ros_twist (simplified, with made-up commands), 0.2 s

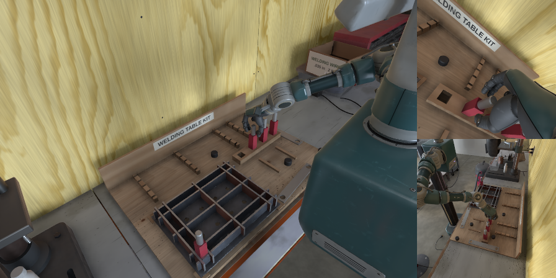R 513 -317 125, 0 0 -100, 100 -7 0, 41, tips 15 18 125, 23 74 126, 6 74 125, -10 40 66, -21 39 60. Base. Camera 25 371 749, 58 -53 -62, -70 -71 -6

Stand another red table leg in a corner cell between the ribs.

twist: {linear: {x: -0.001, y: -0.002, z: -0.084}, angular: {x: 0.01, y: -0.01, z: 0.00}}
gripper: {position: 0.033}
thumb: {thumb_x: 0.000, thumb_y: 0.012, thumb_z: 0.000}
index: {index_x: 0.000, index_y: -0.017, index_z: 0.000}
middle: {middle_x: 0.000, middle_y: -0.017, middle_z: 0.000}
ring: {ring_x: 0.000, ring_y: 0.000, ring_z: 0.000}
little: {little_x: 0.000, little_y: 0.000, little_z: 0.000}
cmd_vel: {linear: {x: 0.000, y: 0.000}, angular: {z: 0.00}}
